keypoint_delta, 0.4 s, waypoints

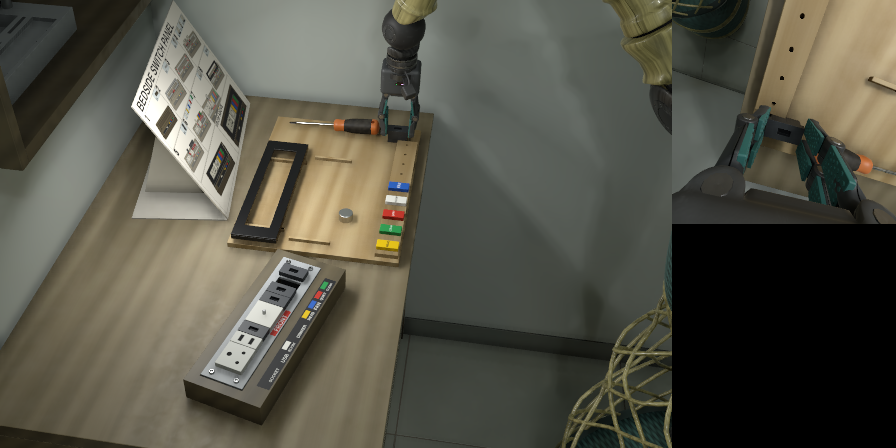R 138 1030 1525, 0 100 0, -99 0 13, 46. Base. Camera 1868, 0 65 76, 100 0 0

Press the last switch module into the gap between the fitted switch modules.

R500460500490500501510500499 B500500500
